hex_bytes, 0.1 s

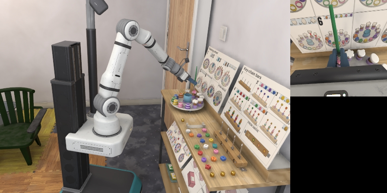R 334 515 1394, 82 57 10, 12 0 -99, 8. Base. Camera 655, 1 41 91, 100 -2 0

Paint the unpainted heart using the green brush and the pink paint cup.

7EE7FA7E4800800800FFF800800800
